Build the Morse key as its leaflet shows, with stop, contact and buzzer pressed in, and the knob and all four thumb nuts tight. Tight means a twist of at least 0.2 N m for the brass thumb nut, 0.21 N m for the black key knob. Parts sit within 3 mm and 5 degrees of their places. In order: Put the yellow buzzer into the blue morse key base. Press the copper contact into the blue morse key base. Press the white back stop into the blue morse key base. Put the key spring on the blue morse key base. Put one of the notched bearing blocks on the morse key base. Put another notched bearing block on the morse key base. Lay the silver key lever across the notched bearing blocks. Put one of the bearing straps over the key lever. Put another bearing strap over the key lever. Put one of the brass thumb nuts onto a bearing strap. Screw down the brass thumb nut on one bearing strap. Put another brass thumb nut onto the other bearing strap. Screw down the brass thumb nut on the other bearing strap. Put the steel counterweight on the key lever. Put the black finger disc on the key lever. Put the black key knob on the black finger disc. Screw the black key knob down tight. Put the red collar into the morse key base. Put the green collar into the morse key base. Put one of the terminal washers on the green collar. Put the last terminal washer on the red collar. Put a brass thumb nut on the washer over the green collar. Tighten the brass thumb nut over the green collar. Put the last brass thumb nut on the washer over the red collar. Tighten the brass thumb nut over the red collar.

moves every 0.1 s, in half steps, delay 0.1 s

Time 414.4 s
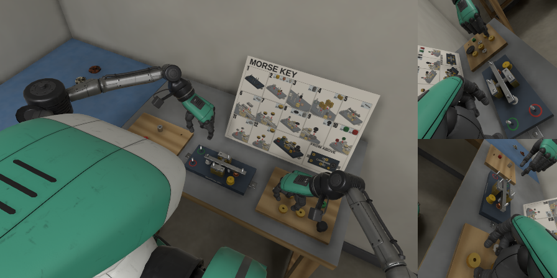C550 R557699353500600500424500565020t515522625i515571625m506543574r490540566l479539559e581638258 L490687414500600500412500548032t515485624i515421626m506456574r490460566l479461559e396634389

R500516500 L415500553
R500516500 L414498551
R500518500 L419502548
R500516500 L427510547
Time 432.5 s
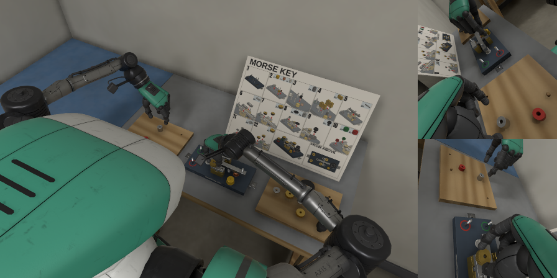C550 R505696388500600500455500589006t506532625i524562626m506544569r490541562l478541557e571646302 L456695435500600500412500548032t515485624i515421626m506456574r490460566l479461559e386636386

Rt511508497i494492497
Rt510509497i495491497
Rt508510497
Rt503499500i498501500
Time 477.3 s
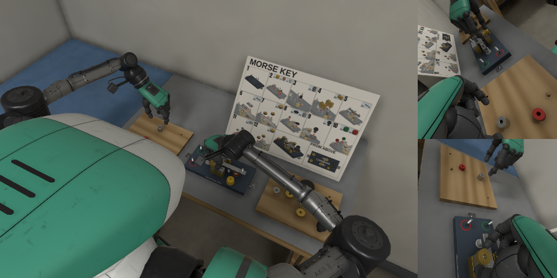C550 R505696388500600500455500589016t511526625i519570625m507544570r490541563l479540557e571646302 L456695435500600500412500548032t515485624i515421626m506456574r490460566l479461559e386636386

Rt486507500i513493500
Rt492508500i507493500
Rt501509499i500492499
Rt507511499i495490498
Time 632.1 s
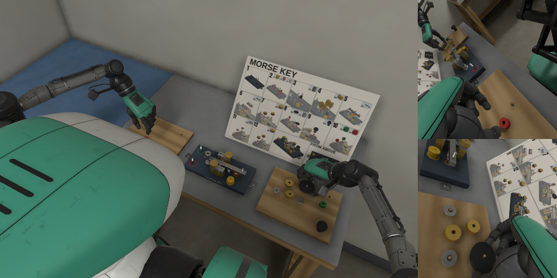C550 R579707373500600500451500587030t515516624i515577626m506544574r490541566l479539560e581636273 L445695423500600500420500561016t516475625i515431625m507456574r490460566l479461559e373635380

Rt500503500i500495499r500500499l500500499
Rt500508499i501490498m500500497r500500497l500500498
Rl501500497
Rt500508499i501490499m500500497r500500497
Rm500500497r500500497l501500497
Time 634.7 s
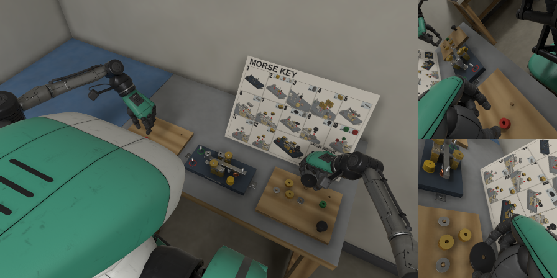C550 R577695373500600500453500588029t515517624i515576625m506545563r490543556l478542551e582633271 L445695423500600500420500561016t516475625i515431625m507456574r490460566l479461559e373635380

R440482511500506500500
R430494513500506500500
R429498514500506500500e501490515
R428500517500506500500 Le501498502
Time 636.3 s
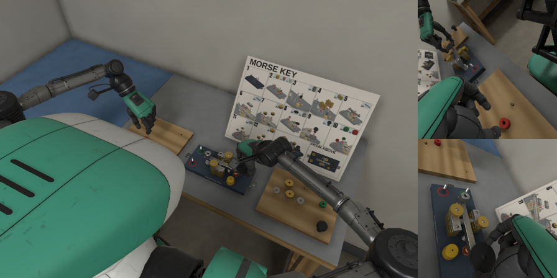C550 R529696383500600499467500594029t515516624i515576625m506545563r490543556l478542551e578631289 L445695423500600500420500561016t516475625i515431625m507456574r490460566l479461559e373635380

hold
hold
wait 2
R498500501
R498502501
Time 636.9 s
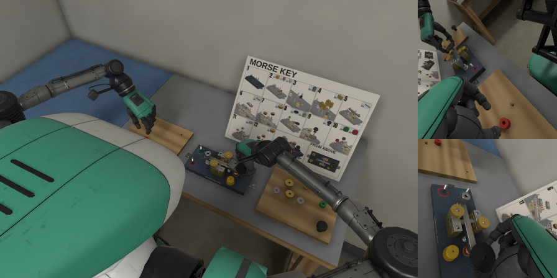C550 R528696384500600500467500594029t515516624i515576625m506545563r490543556l478542551e578631289 L445695423500600500420500561016t516475625i515431625m507456574r490460566l479461559e373635380

R498504501
R499506498
R499508498
R500508500
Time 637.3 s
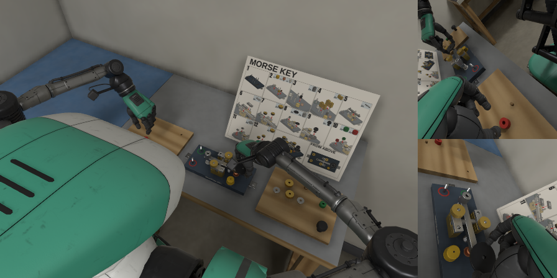C550 R528697383500600499467500594029t515516624i515576625m506545563r490543556l478542551e578632289 L445695423500600500420500561016t516475625i515431625m507456574r490460566l479461559e373635380

R500506500
R502506499
R500508500
R500508500
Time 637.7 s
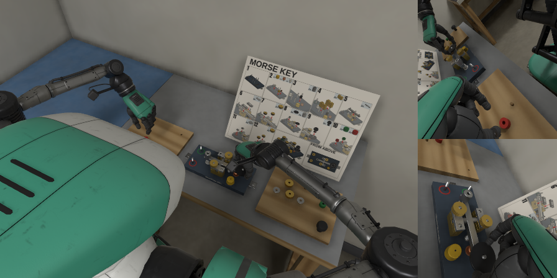C550 R528699384500600500467500594029t515516624i515576625m506545563r490543556l478542551e578632289 L445695423500600500420500561016t516475625i515431625m507456574r490460566l479461559e373635380

R497508499
R497508499
R500506500
R500502500
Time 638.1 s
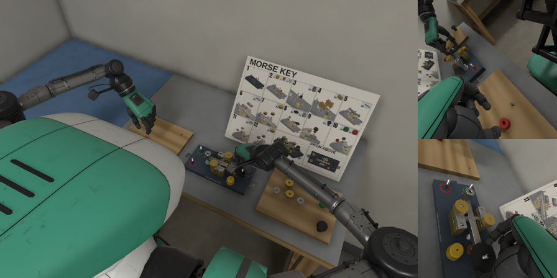C550 R528701384500600500467500594029t515516624i515576625m506545563r490543556l478542551e578633290 L445695423500600500420500561016t516475625i515431625m507456574r490460566l479461559e373635380

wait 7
Rt500506499i500494499
Rt500502500i500498500
Rt500499500i500501500
Rt500499500i500501500
Rt500498500i500502500
Rt500498500i500502500
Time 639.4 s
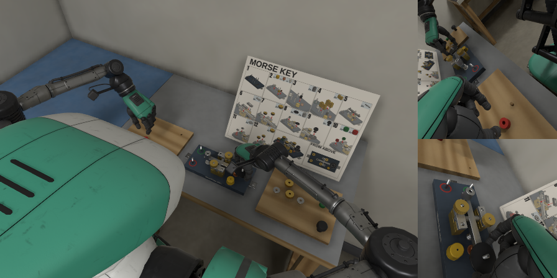C550 R528701384500600500467500594033t515513624i515579626m506545563r490543556l478542551e578633290 L445695423500600500420500561016t516475625i515431625m507456574r490460566l479461559e373635380

Rt500496500i500504500
Rt500498500m500499504r500498504l500499503
Rm500499506
Rm500500506r500498507l501498506
Rm500500506r500500504l500499504
Rm500500505r500500504l500500503
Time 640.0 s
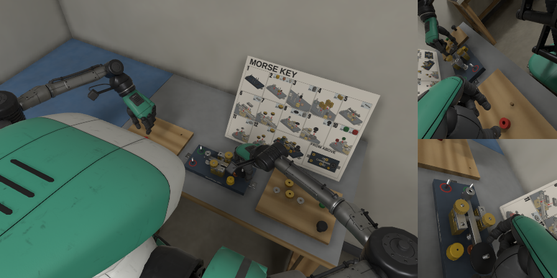C550 R528701384500600500467500594036t515512624i515582625m506544569r490541562l478540556e578633290 L445695423500600500420500561016t516475625i515431625m507456574r490460566l479461559e373635380

R500498500m500500504l500500502
R500494500m500500502r500500502
R500486500r500499502l501499502
R500474500
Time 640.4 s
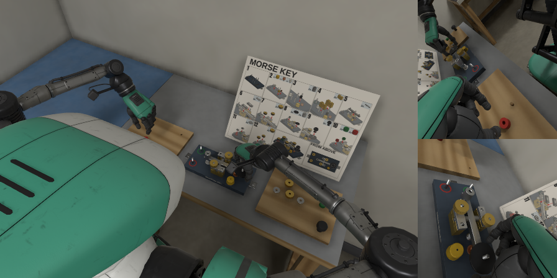C550 R528700384500600500467500594036t515512624i515582625m506544574r490541565l478540558e578633290 L445695423500600500420500561016t516475625i515431625m507456574r490460566l479461559e373635380

R501464497500498500500
R507454492500496500500e504476487
R519450484500496500500
R539464466500496500500
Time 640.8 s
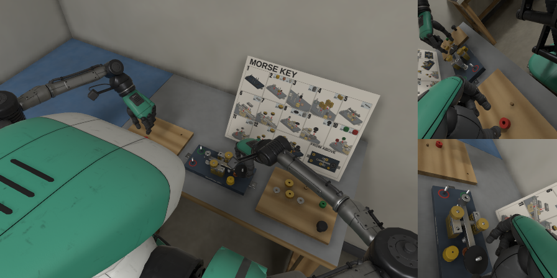C550 R529691383500600500465500594036t515512624i515582625m506544574r490540566l479539559e579629286 L445695423500600500420500561016t516475625i515431625m507456574r490460566l479461559e373634380

R558484450500496500500
R567494443500494500500
R570498439498494501500
R570498439498494501500
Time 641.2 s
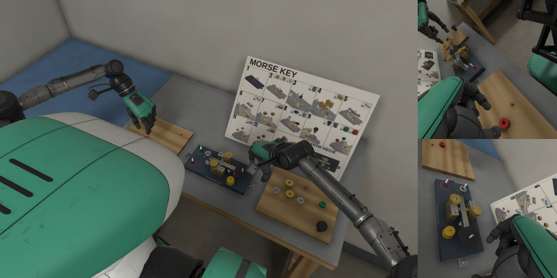C550 R542688372500600500461500592036t515512624i515582625m506544574r490540566l479539559e582629270 L445695423500600500420500561016t516475625i515431625m507456574r490460566l479461559e373635380

R568498440500494500500
R566498441500494500500
R566496441498494501500
R568496440497494499500
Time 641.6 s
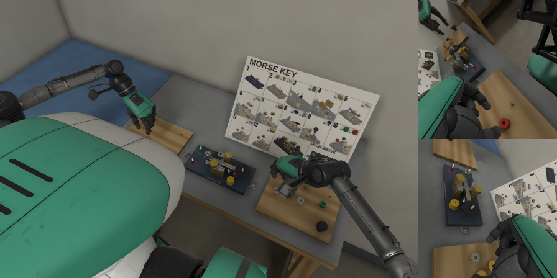C550 R557687359500600501457499590036t515512624i515582625m506544574r490540566l479539559e581630254 L445695423500600500420500560016t516475625i515431625m507456574r490460566l479461559e373635380

R568500440
R566500441500496500500
R564502445500494500500
R554514452498494501500
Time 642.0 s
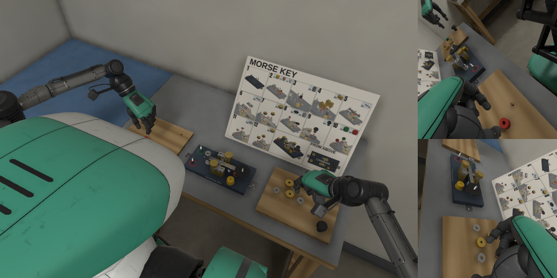C550 R572687346500600501454500589036t515512624i515582625m506544574r490540566l479539559e577630242 L445695423500600500420500561016t516475625i515431625m507456574r490460566l479461559e373635380

R542524463498496501500
R530530475
R521530485499498498500
R513522491
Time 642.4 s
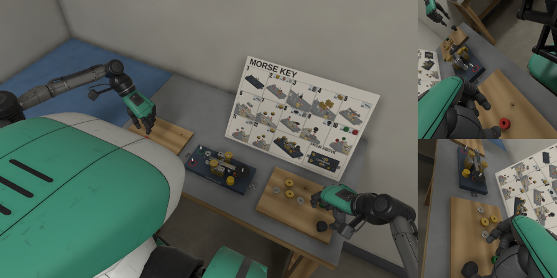C550 R580693339500600500452500588036t515512624i515582625m506544574r490540566l479539559e576630239 L445695423500600500420500561016t516475625i515431625m507456574r490460566l479461559e373635380

R508512494
hold
hold
hold
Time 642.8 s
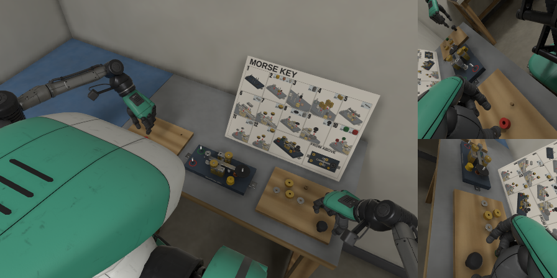C550 R581695338501600500451500587036t515512624i515582625m506544574r490540566l479539559e576630239 L445695423500600500420500561016t516475625i515431625m507456574r490460566l479461559e373635380

hold
R500502500t500503500i501497500
R500504500t500505500i501495500
R500510500i500495500
R499514498t500504500i500495500
R501516497t500504500
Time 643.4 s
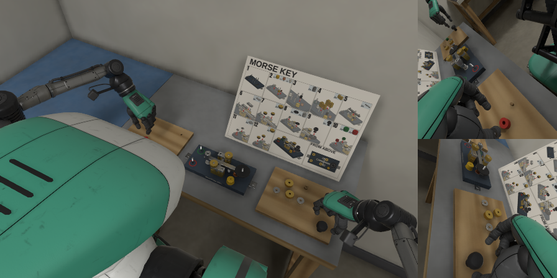C550 R581697338501600500451500587029t515516624i515577625m506544574r490540566l479539559e576630239 L445695423500600500420500561016t516475625i515431625m507456574r490460566l479461559e373635380

R502516499t500501500
R502516499t500506499i500493499m500500499r500500498l500500499
R500516500t500501500i500498500m500500501r499500500l500501500
R500516500i500501500m500500501r500500501l500500501
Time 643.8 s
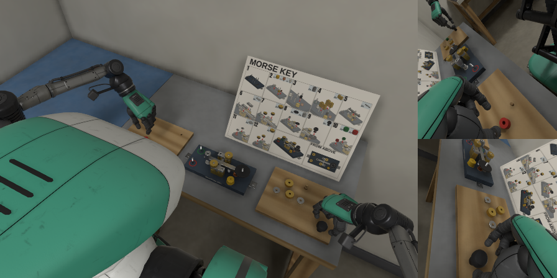C550 R582700338501600500451500587022t515520624i515571625m506544573r490540565l479539559e577631240 L445695423500600500420500561016t516475625i515431625m507456574r490460566l479461559e373635380

R500514500r500500501l500500501
R499508498
R499504498
hold
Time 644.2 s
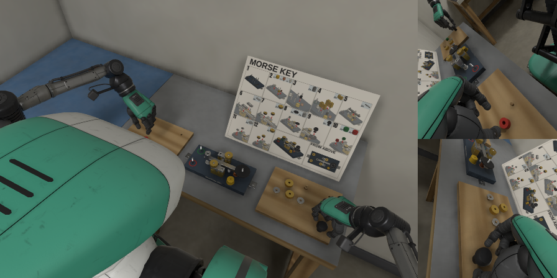C550 R582703338501600500451500587024t515519624i515574625m506544574r490540566l479539560e577631240 L445695423500600500420500561016t516475625i515431625m507456574r490460566l479461559e373635380

hold
R500500500
hold
Rt500503500i500498500
Rt500509500i500492500
Rt500512500i500489500
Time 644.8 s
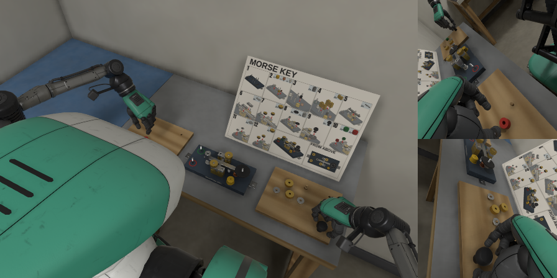C550 R582703338501600500451500587019t515523624i515571625m506544574r490540566l479539560e577631240 L445695423500600500420500561016t516475625i515431625m507456574r490460566l479461559e373635380

Rt500503500i500498500
Rt500506498i500494498m500500498r500500498l500500498
Rt501511496i502489496m500500497r500500497l501500497
Rt501514496i502487496m500500497r500500497
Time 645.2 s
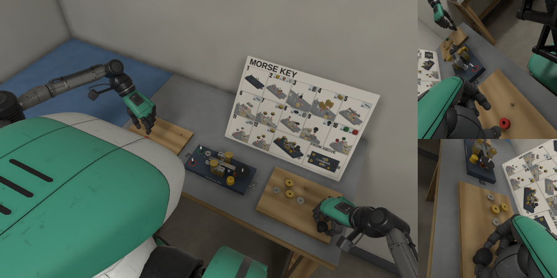C550 R582703338501600500451500587013t515527624i515567625m506544573r490540564l479539558e577631240 L445695423500600500420500561016t516475625i515431625m507456574r490460566l479461559e373635380

Ri502487497m500500497r500500497l501501497
Rm500500497r500500497
Rm500500497r500500497l500500498
Rm500500497r500500497l500500498
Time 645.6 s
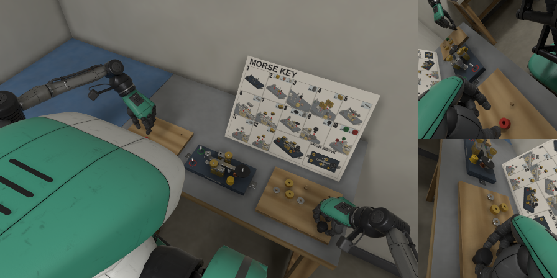C550 R582703338501600500451500587013t515527624i516566625m506544569r490540561l479540555e577631240 L445695423500600500420500561016t516475625i515431625m507456574r490460566l479461559e373635380

R500498500
R500496500m500500497r500501497l500501498
R500492500
R500488500m500500497l500501498
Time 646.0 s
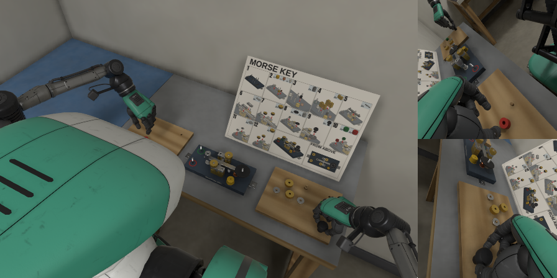C550 R582702338501600500451500587013t515527624i516566625m507544565r490541557l479541552e577631240 L445695423500600500420500561016t516475625i515431625m507456574r490460566l479461559e373635380

R500484500
R500484500m500501498r500501499l500501499
R500486500
R500478500
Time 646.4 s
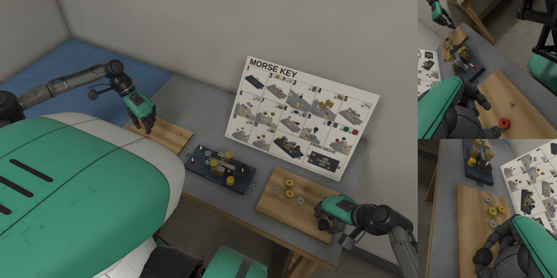C550 R582699338501600500451500587013t515527624i516566625m507545563r490542556l478542551e577630240 L445695423500600500420500561016t516475625i515431625m507456574r490460566l479461559e373635380

R500466500t502513497r499502499
R496452502500498500500
R489446506498496501500
R468454525498494501500
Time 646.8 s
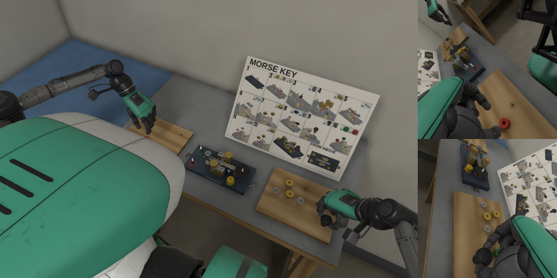C550 R581690338501600500450501587013t516527624i516567625m507545563r490543556l478542551e576629239 L445695423500600500420500561016t516475625i515431625m507456574r490460566l479461559e373635380

R448470547500492500500
R438486559500490500500
R433494562501490502500 L500500500
R430498561501490502500
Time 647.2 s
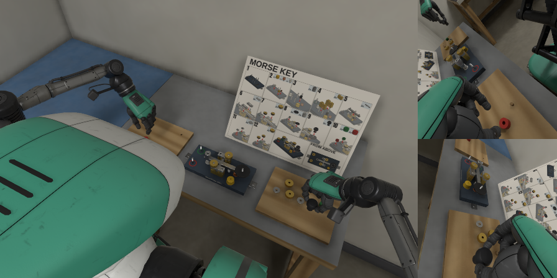C550 R568686350500600499444500583013t516527624i516567625m507545563r490543556l478542551e579630249 L445695423500600500420500561016t516475625i515431625m507456574r490460566l479461559e373635380

R432500560500490500500
R431500558500490500500e511500569
R431500558502490499500
R434500559502490499500
